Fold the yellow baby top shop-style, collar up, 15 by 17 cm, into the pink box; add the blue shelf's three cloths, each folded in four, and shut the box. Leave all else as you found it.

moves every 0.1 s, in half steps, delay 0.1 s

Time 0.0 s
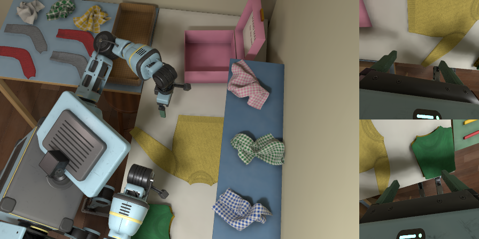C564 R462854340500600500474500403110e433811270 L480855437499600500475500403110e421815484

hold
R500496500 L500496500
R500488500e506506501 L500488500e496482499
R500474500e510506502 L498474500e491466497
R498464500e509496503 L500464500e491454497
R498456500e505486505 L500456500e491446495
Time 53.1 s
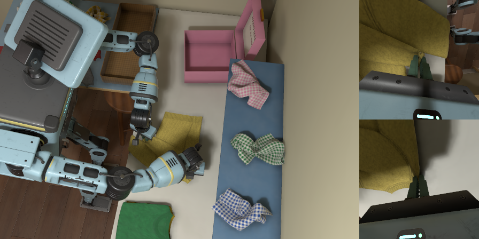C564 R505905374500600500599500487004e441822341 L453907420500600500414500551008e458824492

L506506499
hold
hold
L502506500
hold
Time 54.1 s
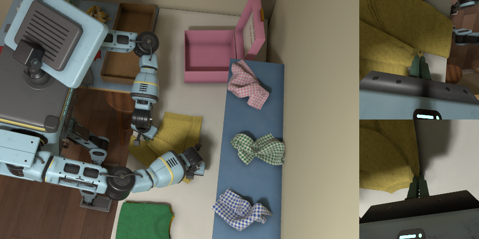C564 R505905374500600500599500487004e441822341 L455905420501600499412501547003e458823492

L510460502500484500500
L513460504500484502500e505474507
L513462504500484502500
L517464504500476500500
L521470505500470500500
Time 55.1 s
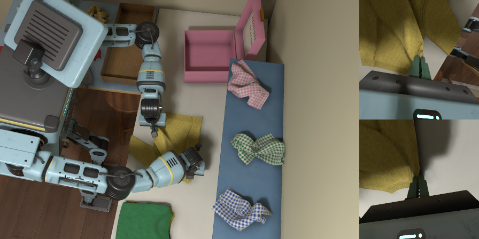C564 R505905374500600500599500487004e441822341 L467888423500600500400500500003e459815497

L538484510500464500500
L540484510500464498500e501488506
L542486510500464498500e503488504
L542490510500464500500e501492504
L542496512498464500500
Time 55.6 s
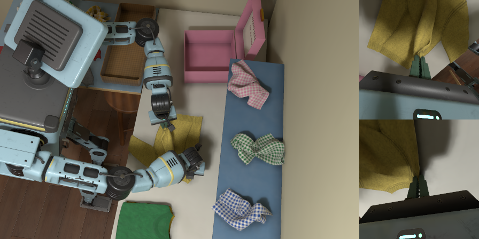C564 R505905374500600500599500487004e441822341 L478884426500600500406500467003e459813499

L542498512498466500500
L542502512500466500500
L542504510500464500500
L542506510500464498500
L540508510500464498500
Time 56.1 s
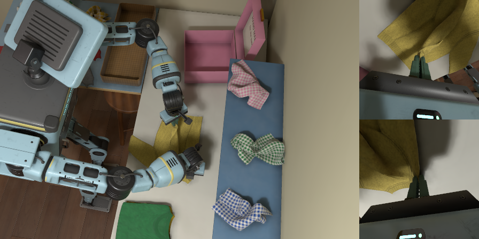C564 R505905374500600500599500487004e441822341 L489885429500600500421500438003e459814498

L540508510500464500500
L538512510500466500500
L536516509500466500500
L534520509500466498500e502506488
L533522507500466498500e502506486
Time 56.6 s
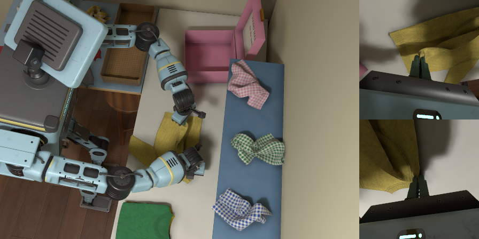C564 R505905374500600500599500487004e441822341 L499889432500600501445501416003e459816495

L529524508500466498500e500510486
L525528506498466500500
L521532505498474500500
L515536504500482500500
L515536504500486498500
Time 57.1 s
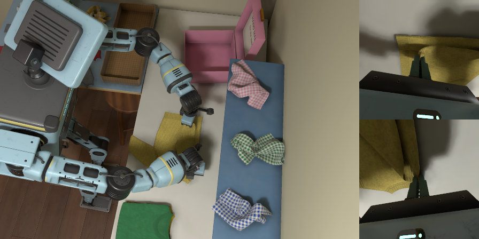C564 R505905374500600500599500487004e441822341 L505897434500600500469500405003e459820491

L512536502500486500500
L510532500500486500500
L506526501500488500500
L502514502500492500500
L502504500
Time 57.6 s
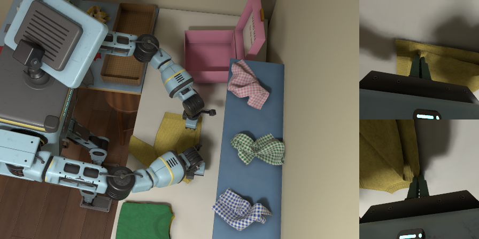C564 R505905374500600500599500487004e441822341 L507904434500600500480500402003e458824487

hold
L500500500
R500500500500500500510 L500500502500500500510
R504500499500500500507 L501500506500500500509
R508500499500500500513 L501500508500500500517
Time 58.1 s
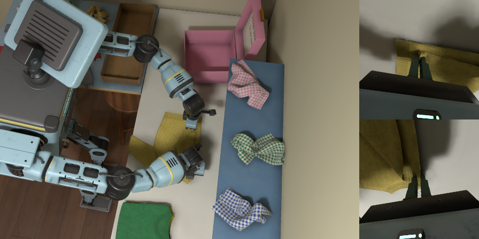C564 R505905373500600500599500487014e441822342 L508904434500600500480500402012e458824487

R510502500 L503502510
R510502498500500500521 L504502514500500500517
R510500498 L502502514
R510500498500500500511 L502502514500500500512
R508500499 L502502512
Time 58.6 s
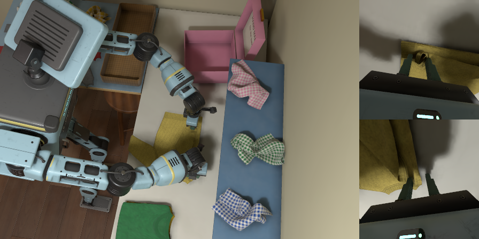C564 R508905373500600500599500487044e442823346 L508905438500600500480500402047e458825490

R506500499 L502500510
hold
R502496500 L500498502
R500486498 L500488502
R500474498500500500504 L499476504500500500503
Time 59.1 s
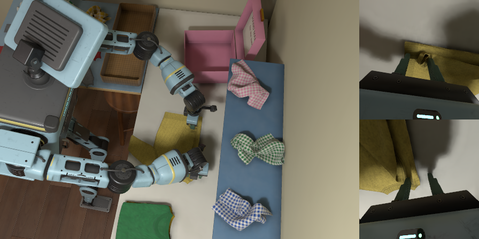C564 R509904373500600500599500487044e442823347 L509904439500600500480500402046e458824491

R496462501 L498464502e504476516
R494454501 L499458504e507472517
R496454501e504466473 L499460504e504476516
R496464501 L496468503
R498480502500500500500 L498480500
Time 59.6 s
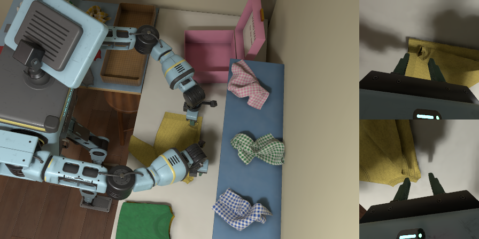C564 R508893373500600500599500487048e443815339 L508894440500600500480500402049e459818495

R500494500500500500503 L500494500
R500500500
hold
hold
hold
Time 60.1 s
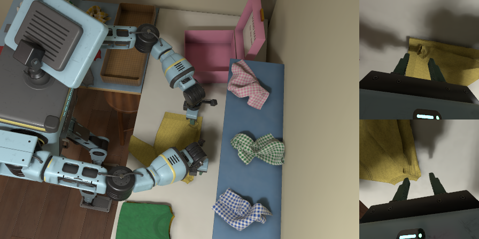C564 R508892373500600500599500487051e443814339 L508893440500600500480500402049e459818495

R488498502 L492498503500514500500
R476494504 L483496507500528500500
R468490505500498500500 L477492512500534500500
R464490505 L474492514500534500500
R460490506 L472492514500532500500
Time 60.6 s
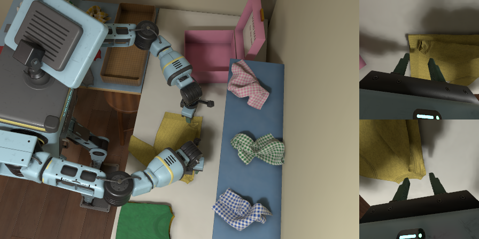C564 R503891374500600500599500487051e442813334 L505892442500600500461500408049e458817499

R457490507500498500500 L470492515502532500500
R453488507 L468490515502534500500
R453488507e491482471 L466490515500534502500
R455490507500498500500 L468492515500532502500
R457492509 L468492513500532500500
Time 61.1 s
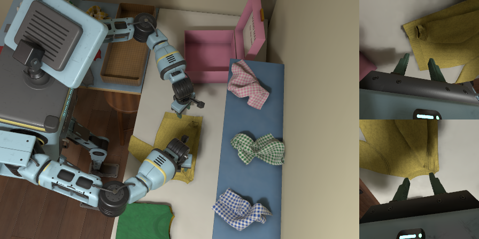C564 R490888376500600500599500489051e440810324 L496889445500600500435500424049e456816507

R457496509 L469496509500534500500e493488523
R461496508 L471496509500534500500
R463500508500498502500 L473500506500532502500
R465506507500496502500 L473508506500532502500
R465510509 L472510504500534500500
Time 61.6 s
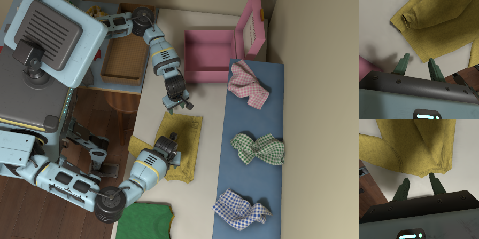C564 R479887378500600500600500490051e437808319 L488888448500600500415500448049e454813513

R463514512500498500500 L472512504502534500497
R464518514500498500500 L473516506502532500500
R466522513500498500500e500504502 L473518506500532500500
R468522513500498500500e500506502 L474520504500534500500
R472520512 L476518504500534500500
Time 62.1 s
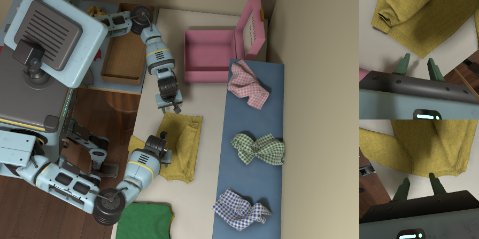C564 R469892382500600500600500493051e436810318 L480893449501600500402501480046e452815517

R473520510500498500500 L478518503500532502500
R477518510500496500500 L482516503500532500500
R481514509 L484514502500532500497
R483512507 L488510502500530500500e500494502
R490506503500498500500 L494504501500520500500
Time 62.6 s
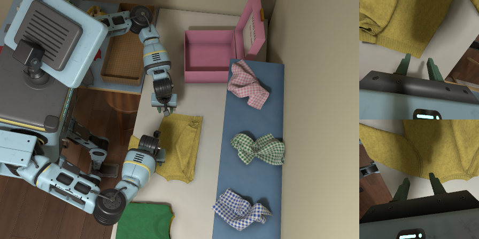C564 R464896384500600500600500494051e436813318 L476896450500600500400500507043e451816518

hold
hold
hold
hold
hold
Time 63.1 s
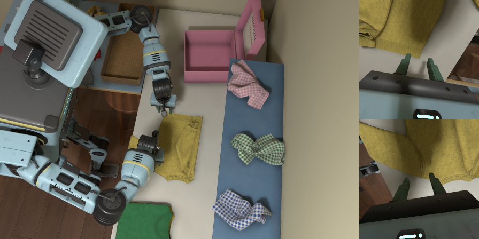C564 R463897385500600500600500495051e436813318 L475897450501600499401501513043e451815518

R497506505500494500497 L500508500
R492514511500488500500 L498516500500500500496
R489520518500486500500 L498522500
R487522520500486500500 L498524500500500500494
R485526523500486500497 L500528502
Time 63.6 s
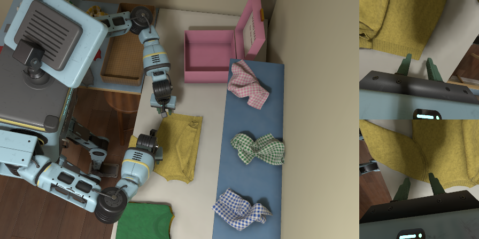C564 R461900387500600500600500503048e437815320 L475900450500600499401500513037e451817518

R483526523500486500496 L500528502
R485524521500486500500 L498526500
R487520520500486500500 L500522500500500500496
R490516514500488500500 L500516500
R493510509500488500500 L500512500
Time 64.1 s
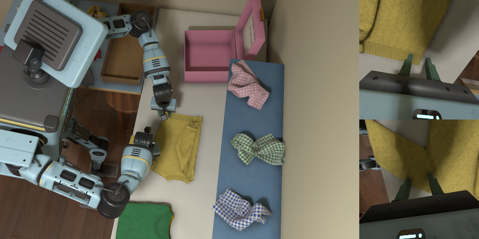C564 R457906393500600500598500518044e438819326 L475907450500600500401500513033e450821517

R497504505500492500497
R498504502500496500490 L500504500500500500494
R502504500
R504502499500500500494 L500504500500500502495
R506502501 L502504500
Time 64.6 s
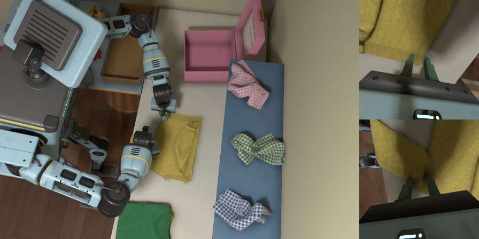C564 R457907394500600500598500522028e438820327 L475907450501600500401501513022e450821516

R508502501500502500493 L504504499500500502494
R510502500 L506504499500500500500
R510502500500500500493 L506504499500500500495
R510502500 L508504501
R510502500500500500494 L508504501500500500497
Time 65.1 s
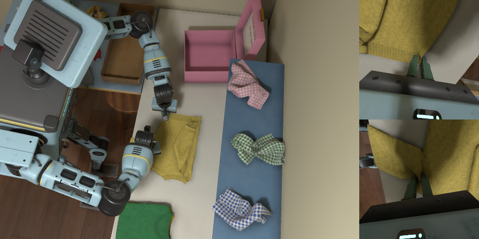C564 R459907394500600500598500522014e438820328 L476907450501600500401501513010e451821516

R510502502 L508504499
R510502502500502500495e505494507 L506504499500500502495
R508502501 L506504499
R506502501500500500500 L506504501500500500500
R504502499
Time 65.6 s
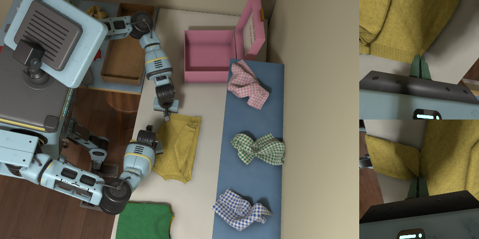C564 R461907395500600500598500521003e439819329 L478907450500600500401500513003e451821515

R504502499
hold
hold
hold
hold
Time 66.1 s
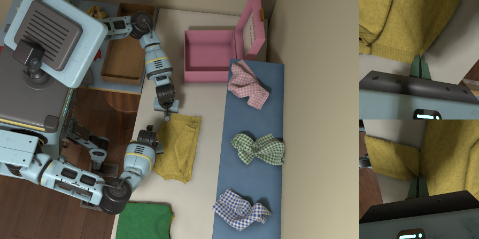C564 R461907395500600500598500522003e439819329 L478907450501600499401501513003e451821515

R504496499500504500500 L502500502
R506488497500508500500 L502496502
R510480497500510500500 L504492499
R510476498500510500500 L504488499
R510476498500510500500 L504488499
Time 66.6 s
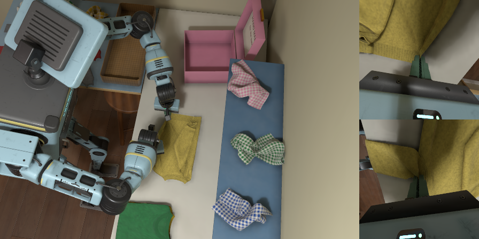C564 R463903394500600500599500516003e439817328 L479906450500600499401501513003e451820515

R510480498500512500500 L504490499
R514484498500516502500 L504490499
R518486497500520502500 L506492499
R519486495500522500500 L508492499
R521488495500522500500 L510494498
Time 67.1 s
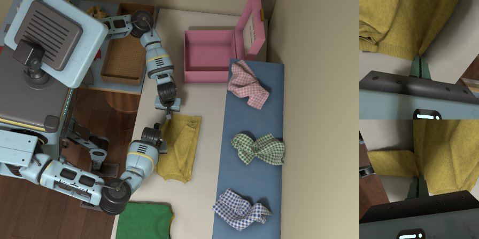C564 R466899394500600500600500502003e440815328 L480904450500600500401500513003e452819515

R524492496500522500500 L510496498
R524494496500522500500 L508498499
R522498497500522500500 L508498499
R524502496500522500500 L508500499
R524504496500522500500 L510502497
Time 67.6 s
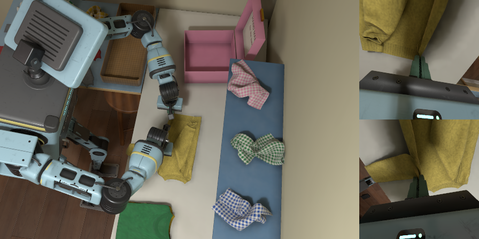C564 R472897393500600500598500482003e440815328 L482902449500600499401500513003e452819514

R524504496500522500500 L510502497
R520506497500522500500e503500510 L508502499
R517508495500522500500 L506504499
R516510496500516500500 L504506499
R512514498500512500500 L504506499
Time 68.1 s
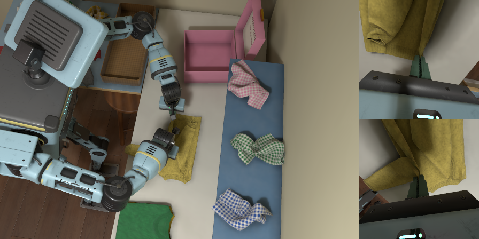C564 R478898391500600500593500463003e440816330 L485903449500600499401500513003e453819513

R510518500500510500500 L504508499
R510522498500510500500 L504510499e503498493
R508520499500510500500 L504510499
R506516497500508498500 L504506499
hold
